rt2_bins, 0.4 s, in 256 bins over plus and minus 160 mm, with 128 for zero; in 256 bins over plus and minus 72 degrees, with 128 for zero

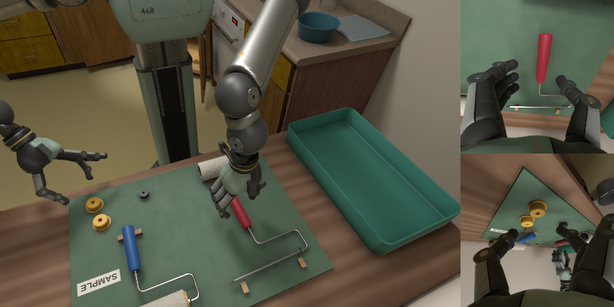R 442 -349 86, 42 43 -80, -71 71 1, 65, tips 0 -42 145, 23 101 131, 0 40 147, -23 101 131. L 629 21 91, -3 -1 -100, -6 100 -1, 64, tips 0 42 145, 23 -40 147, 0 -40 147, -23 -40 147. Base. Camera 964 -154 677, -62 27 -74, 37 93 3

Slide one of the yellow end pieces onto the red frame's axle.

0 130 132 120 128 128 128 146 128 134 128 128 128 128 128 124 128 128 128 128 129 132 120 128 128 128 145 128 124 128 128 132 128 128 132 128 128 132 128 128 128 128
